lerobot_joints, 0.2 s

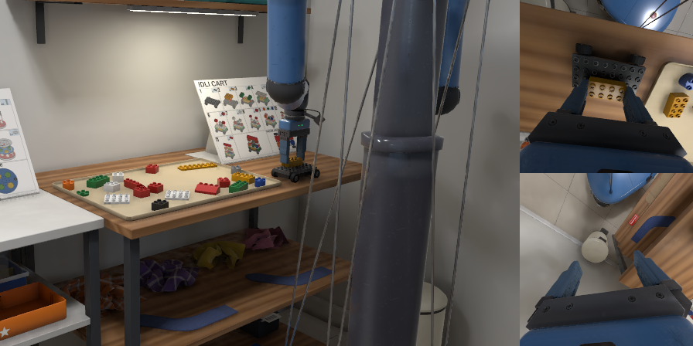R joints 20 -14 122 0 -107 0, 324 -304 145, 0 0 -100, 34 94 0, 94. L joints -29 10 80 0 -90 53, 446 11 60, 0 0 -100, -41 91 0, 62. Torso joints 845. Base. Camera -1282 786 487, 90 -35 -25, -35 -94 4
{"right_j1.pos": 19.8, "right_j2.pos": -14.2, "right_j3.pos": 121.6, "right_j4.pos": 0.0, "right_j5.pos": -107.5, "right_j6.pos": -0.1, "right_grip.pos": 100, "left_j1.pos": -29.1, "left_j2.pos": 10.4, "left_j3.pos": 79.8, "left_j4.pos": 0.0, "left_j5.pos": -89.9, "left_j6.pos": 53.3, "left_grip.pos": 66, "t1.pos": 845.3, "forward.pos": 0.0, "left.pos": 0.0, "turn_left.pos": 0.0}

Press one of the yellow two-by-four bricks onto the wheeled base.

{"right_j1.pos": 19.4, "right_j2.pos": -13.7, "right_j3.pos": 121.2, "right_j4.pos": 0.0, "right_j5.pos": -107.7, "right_j6.pos": 0.2, "right_grip.pos": 100, "left_j1.pos": -28.9, "left_j2.pos": 11.0, "left_j3.pos": 76.4, "left_j4.pos": -0.2, "left_j5.pos": -87.6, "left_j6.pos": 53.1, "left_grip.pos": 56, "t1.pos": 844.6, "forward.pos": 0.0, "left.pos": -0.2, "turn_left.pos": 0.0}
